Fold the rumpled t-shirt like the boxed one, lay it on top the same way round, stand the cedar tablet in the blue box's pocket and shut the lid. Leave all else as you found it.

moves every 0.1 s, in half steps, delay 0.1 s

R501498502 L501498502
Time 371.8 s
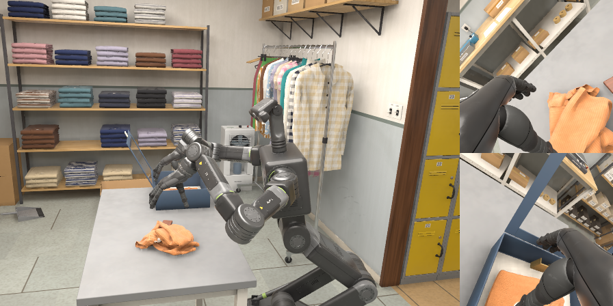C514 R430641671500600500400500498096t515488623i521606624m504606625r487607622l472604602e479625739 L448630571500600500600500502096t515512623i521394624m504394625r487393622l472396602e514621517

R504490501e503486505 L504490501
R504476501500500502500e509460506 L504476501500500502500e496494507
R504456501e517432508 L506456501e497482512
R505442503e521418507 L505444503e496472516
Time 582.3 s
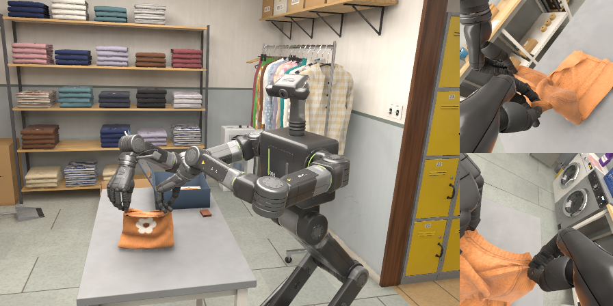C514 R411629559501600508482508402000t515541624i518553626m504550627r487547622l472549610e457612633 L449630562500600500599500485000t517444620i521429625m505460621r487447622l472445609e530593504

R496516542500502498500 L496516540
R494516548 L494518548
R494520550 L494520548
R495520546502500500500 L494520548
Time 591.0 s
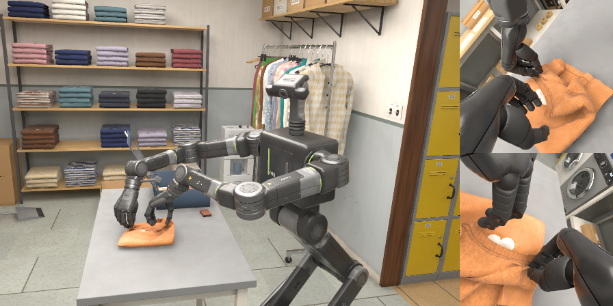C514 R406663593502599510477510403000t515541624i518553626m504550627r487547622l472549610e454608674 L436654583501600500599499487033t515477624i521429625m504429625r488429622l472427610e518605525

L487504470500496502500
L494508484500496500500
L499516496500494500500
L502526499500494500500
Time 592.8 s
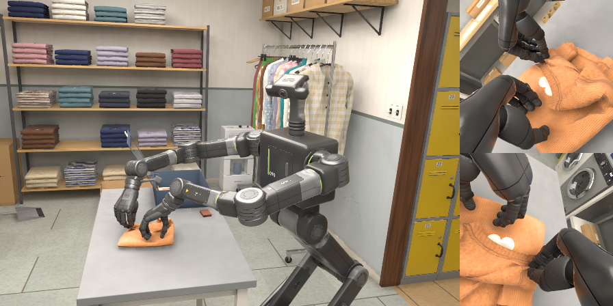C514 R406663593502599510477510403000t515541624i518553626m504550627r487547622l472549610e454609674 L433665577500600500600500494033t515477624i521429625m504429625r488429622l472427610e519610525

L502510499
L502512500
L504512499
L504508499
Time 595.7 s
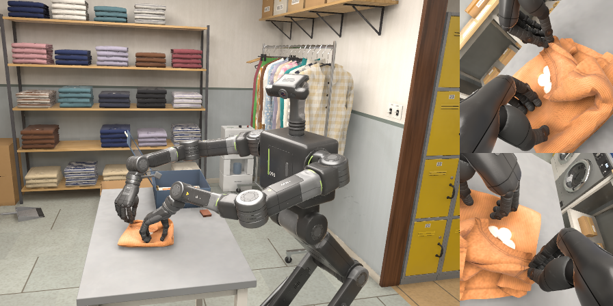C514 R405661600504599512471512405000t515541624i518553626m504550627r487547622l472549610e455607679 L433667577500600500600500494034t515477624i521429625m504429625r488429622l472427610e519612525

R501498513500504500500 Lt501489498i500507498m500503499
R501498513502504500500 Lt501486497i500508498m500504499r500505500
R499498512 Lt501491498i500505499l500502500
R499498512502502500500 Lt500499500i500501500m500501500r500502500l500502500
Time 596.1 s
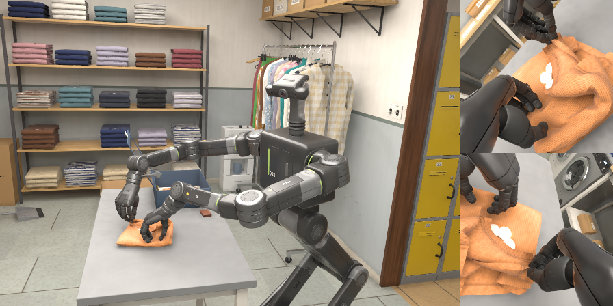C514 R404661603504599512469512406000t515541624i518553626m504550627r487547622l472549610e456607681 L433667577500600500600500494021t516469622i521435624m504431624r488434622l472432610e519612525

R499500512 Lt499504502i500499502r500503500l500503500
R501500513500502500500 Lt499505502i500498501m500500501
R501500511500502500500 Ll500502500
R501500511502504500500 Li501500500m500502501r500502500l500502500
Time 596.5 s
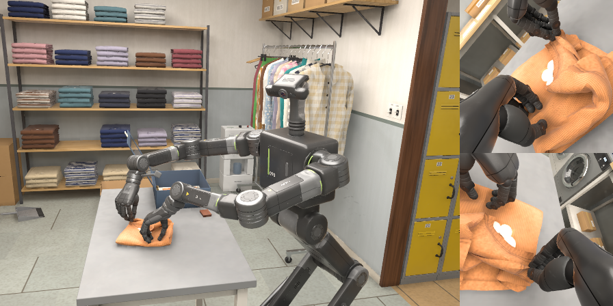C514 R404661605504599512468513406000t515541624i518553626m504550627r487547622l472549610e456607683 L433667577500600500600500494019t516468623i521435625m504432624r488437622l472435610e519612525

R500500510
R499500512 Lt500503501r500502500l500502500
R499500512500502500500
R501502513
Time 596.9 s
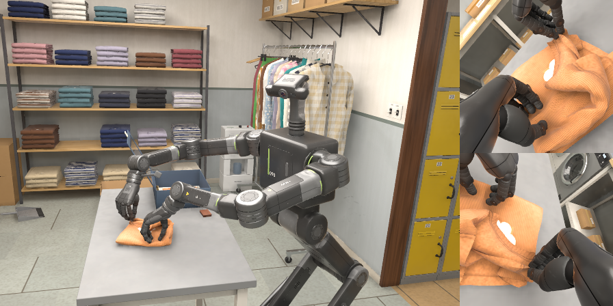C514 R403662608504599513466514407000t515541624i518553626m504550627r487547622l472549610e457607684 L433667577500600500600500494020t516469623i521435625m504434625r488439622l472437610e519612525

R501502511502504500500 Lr500501500l500501500
R500502510
R500502510502502499500
R499504512 Li499501501m500501500
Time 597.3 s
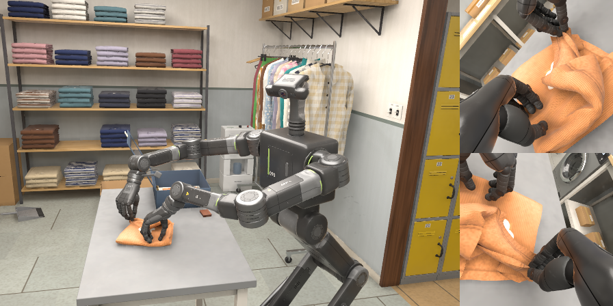C514 R403662610505599513464514408000t515541624i518553626m504550627r487547622l472549610e457607685 L433667577500600500600500494020t516470624i522435625m504434625r488440622l472438610e519612525

R501504513500502500500
R502502509 Li500501500r500501500
R503500505 Lt499501501i500502500m500501500r500502500l500501500
hold
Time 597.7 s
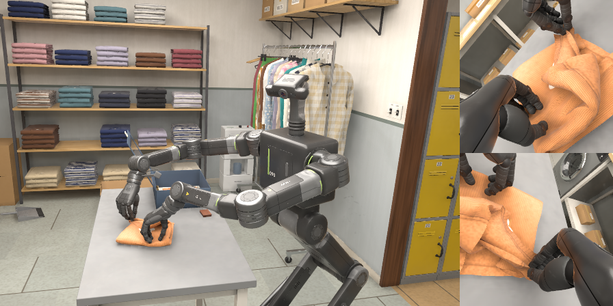C514 R403664612505599513464515408000t515541624i518553626m504550627r487547622l472549610e458607686 L433667577500600500600500494019t516470624i521436626m504435625r488440622l472438610e519612525

Lt500501500i500501500m500501500l500501500
Lt499500500i500502500m500502500r500502500l500502500
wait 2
Ll500501500
Rt502522491i502484494m500492496r500502501l499501500 Li500501499m500501500
R501496502t500501500i502504501m499511502r499514504l496514503 Lt500499500
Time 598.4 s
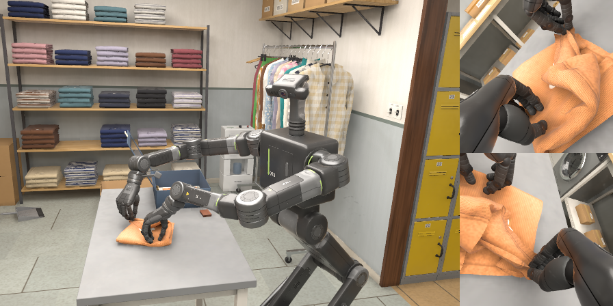C514 R402664612505599513464514408000t515541624i518553626m504550627r487547622l472549610e458607686 L433667577500600500600500494016t515468624i521439626m504437625r488443622l472441610e519612525

R503494505t499467503i501530503m499540502r498543504l495539500 Lr500501500
R504494507t499449500i499549499m500552499r499552500l500549493
R505494505t500452497i499541497m501539497r501537497l504537491
R505494505i500526494m501520496r502516497
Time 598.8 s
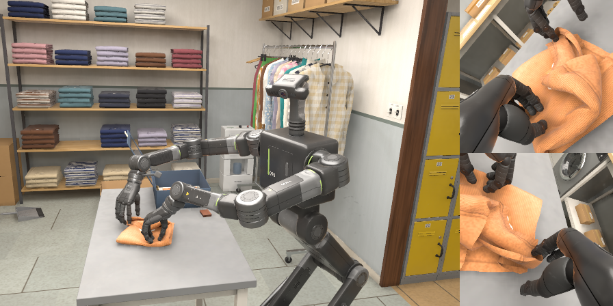C514 R403663613505599514464515408072t515504627i522589628m503593628r486593626l469593608e458607687 L433667577500600500600500494014t515468624i521440625m504438625r488444622l472441610e519612525

R505494503i499511497m501508498r501509497l502507496
R505494505
R505494505t500499500
hold
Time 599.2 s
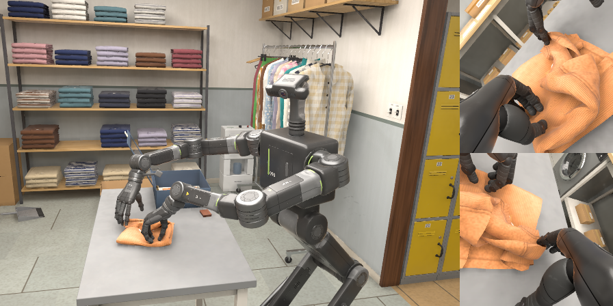C514 R403663614505599514464515408096t515488623i521606624m504606625r487606622l472602603e459607688 L433667577500600500600500494014t515468624i521440625m504438625r488444622l472441610e519612525

hold
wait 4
R502488499 L502492500
R502480499 L502486500
R502472499 L502480500
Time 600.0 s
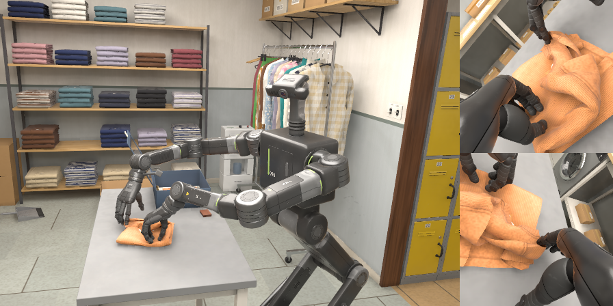C514 R403662615505599514464515408096t515488623i521606624m504606625r487607622l472603603e459606689 L433667577500600500600500494014t515468624i521440625m504438625r488444622l472441610e519612525

R502472500 L502480499
R502470500 L502480499t500503501i500496501m500498500r500493499l501492500
R502470499 L502480500t500509501i500491501m500492500r500491499l500490500
R502470499 L502480500t500509500i500490500m500491500r500486500l499488500
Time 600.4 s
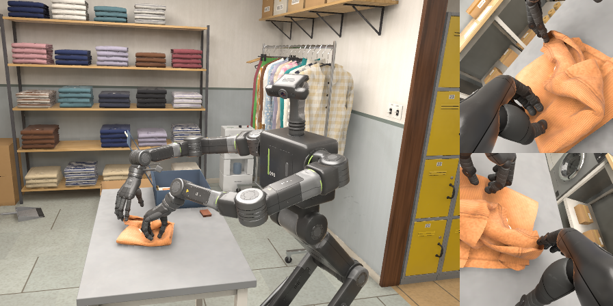C514 R403658615505599514464515408096t515488623i521606624m504606625r487607622l472603603e458605689 L433664577500600500600500494015t515468624i521439625m504438625r488443622l472440610e519611524

R505470497502500499500 L502482500l500492500
R510468494505502497500e494482492 L506486499501502506500
R518466484507502498500 L513486499502506515500
R533468475511502497500 L521488497503508519500
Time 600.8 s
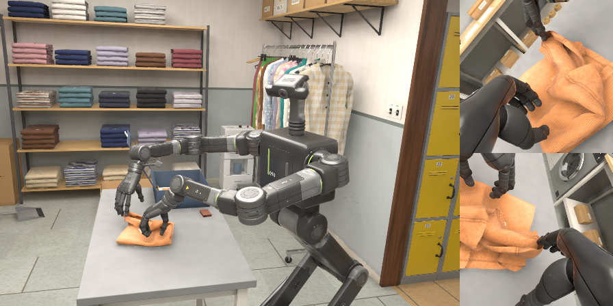C514 R403652614506599515463516408096t515488623i521606624m504606625r487607622l472603603e458602689 L433661577499600500600501494033t515477624i521429625m504429625r488429622l472428610e519609524

R548468464512502495500 L525488498503510519500
R558466457512502495500 L529490499503508519500
R565468454512502495500 L529492499503508519500
R565472454511502497500 L529494499503508519500
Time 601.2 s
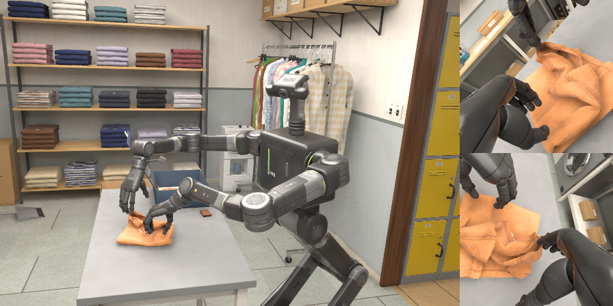C514 R411646609509597521463523410096t515488623i521606624m504606625r487607622l472603603e456600685 L436659577486599502598514488033t515477624i521429625m504429625r488429622l472427610e524612517

R562478456512502495500 L525492498503510519500
R553484460512502495500 L519496498503510519500
R545490468509502496500 L513498497504508517500
R537498476509502496500e493492478 L509502498502506515500
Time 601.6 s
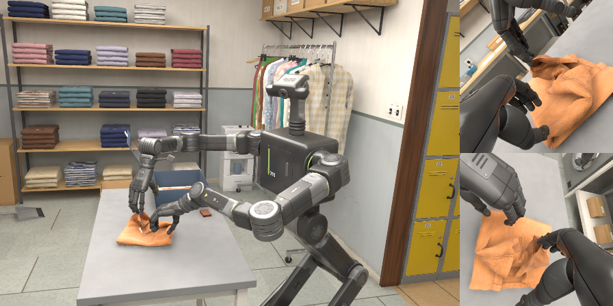C514 R423642601513595529462531413096t515488623i521606624m504606625r487607622l472603603e454598679 L440658576473596505595527483033t515477624i521429625m504429625r488429622l472427610e530616511

R531502481507502498500 L506504499503506513500
R527508484507502498500 L504508499501504511500
R524512485505502497500 L504510499502504509500
R522516487505502497500 L504512501502504509500
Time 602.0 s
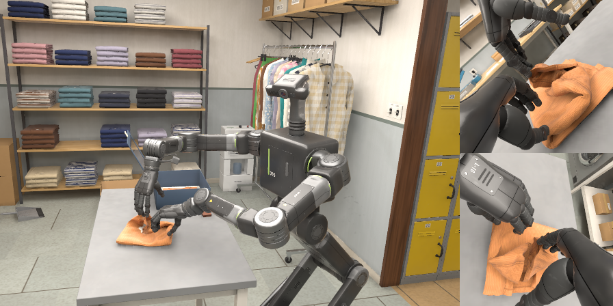C514 R429643597515593533462536415096t515488623i521606624m504606625r487607622l472603603e453597675 L441659576465593508591536480033t515477624i521429625m504429625r488429622l472427610e534620509

R517516488505500497500 L504514499502504509500e513516497
R515518491504500499500 L504514499502504509500e513516497
R512518493504500499500 L503514497502504509500e511516499
R509512496 L502508499
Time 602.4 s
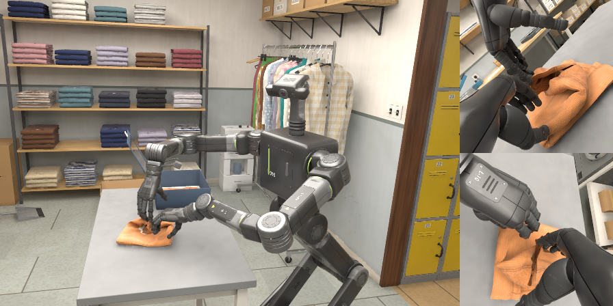C514 R432646595517592536462540417096t515488623i521606624m504606625r487607622l472603603e452598673 L441662576460591510588541478033t515477624i521429625m504429625r488429622l472427610e536623508

hold
hold
hold
L502500500
L502502500
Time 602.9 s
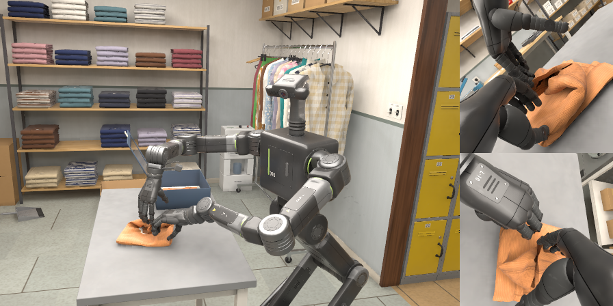C514 R433648594517591537462541417096t515488623i521606624m504606625r487607622l472603603e452599672 L441663576458590511587543477033t515477624i521429625m504429625r488429622l472427610e537625508

L502506500
L502508499
L502510499
L502510499t500501500
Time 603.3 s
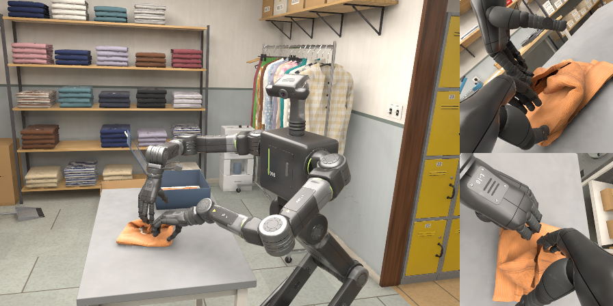C514 R433648594517591537462541417096t515488623i521606624m504606625r487607622l472603603e452599672 L441664577458590511587543477033t515477624i521429625m504429625r488429622l472427610e538626509

L502510499
L502512500
L502498500
Lt500504501
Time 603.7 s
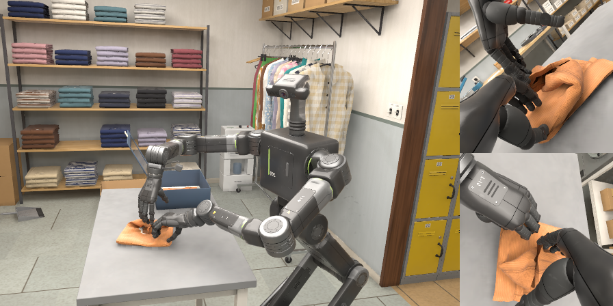C514 R433648594517591537462541417096t515488623i521606624m504606625r487607622l472603603e452599672 L441666576458590511587543477031t515475624i521429625m504429625r488429622l472427610e538627509

Lt500505502
Lt500505501
hold
hold
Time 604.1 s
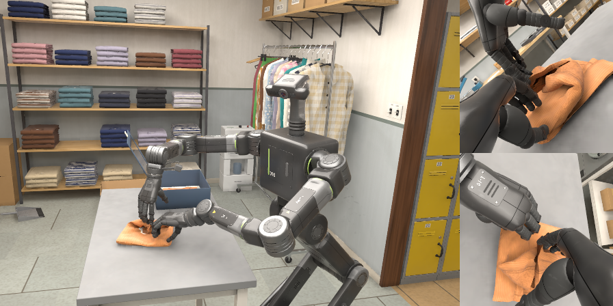C514 R433648594517591537462541417096t515488623i521606624m504606625r487607622l472603603e452599672 L441665577458590511587543477032t515476624i521429625m504429625r488429622l472427610e538627509

R497492505500496500500
R491488510500494500500 L502500499t501504501
R488484514500490500500
R488486516500490500500 Lt501505501
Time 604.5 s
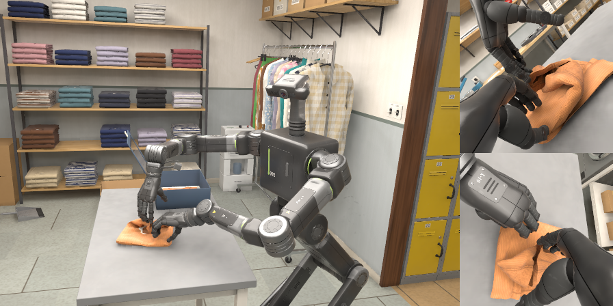C514 R431647596516591538464541416096t515488623i521606624m504606625r487607622l472603603e452599672 L441665577458590511587543477033t515477624i521429625m504429625r488429622l472427610e538627509

R485486517500488500500
R483488518500488500500
R483490518500488502500
R483492520500488502500
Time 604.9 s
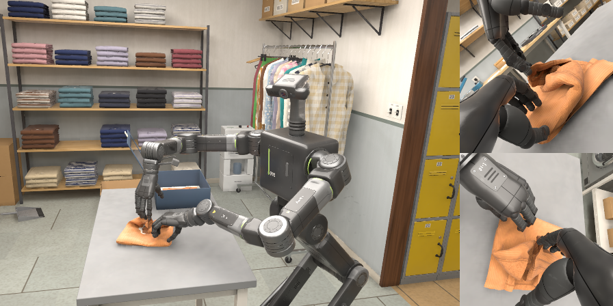C514 R428645599513591539471541413096t515488623i521606624m504606625r487607622l472603603e453598674 L441665577458590511587543477034t515477625i521429625m504429625r488429622l472427610e538627509

R480492522500486500500
R480492522500486500500
R480494522500486500500 Lt500505500
R478496523500486500500
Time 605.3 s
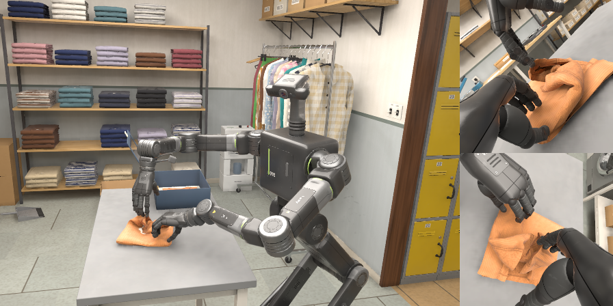C514 R424644603509591539479541411096t515488623i521606624m504606625r487607622l472603603e453598676 L441665577458590511587543477034t515477625i521429625m504429625r488429622l472427610e538627509

R475500525500486500500
R475502527500488500500
R474506529500488500500 Lt500503500
R474510529500490500500
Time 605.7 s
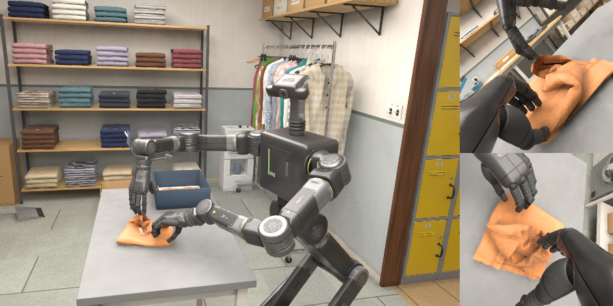C514 R419644608506591540487541410096t515488623i521606624m504606625r487607622l472603603e453598678 L441665577458590511587543477035t515478624i521429625m504429625r488429622l472427610e538627509

R474514529501490502500
R475516527501490502500
R477518527500488500500 Lt500502501
R477518525500488500500
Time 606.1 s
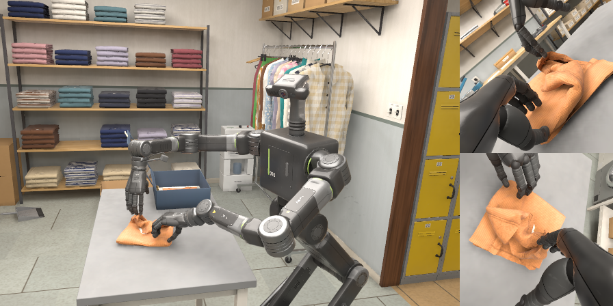C514 R413647614503591541493541409096t515488623i521606624m504606625r487607622l472603603e454599679 L441665577458590511587543477035t515478624i521429625m504429625r488429622l472427610e538627509

R479518526
R480518522500494500500
R482518522500496500500e501500504
R485520519500494500500
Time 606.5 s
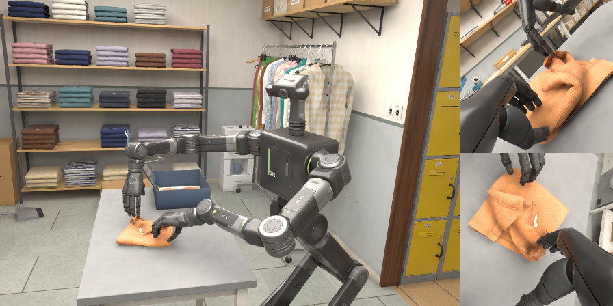C514 R408651619501591541498541409096t515488623i521606624m504606625r487607622l472603603e454600680 L441665577458590511587543477034t515478625i521429625m504429625r488429622l472427610e538627509

R485520519
R487520517500496500500
R488518516
R491518512500496502500
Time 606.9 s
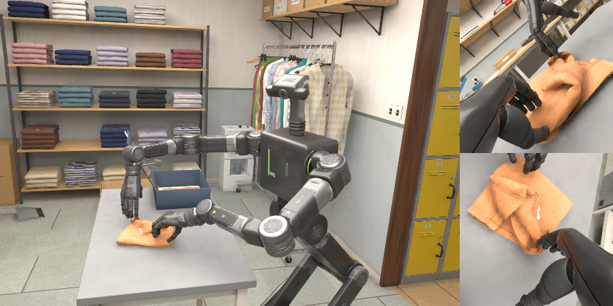C514 R405656622500591541501541409096t515488623i521606624m504606625r487607622l472603603e455601681 L441665577458590511587543477034t515478625i521429625m504429625r488429622l472427610e538627509

R496510507 Lt501502500
R499504504
R502498500
hold
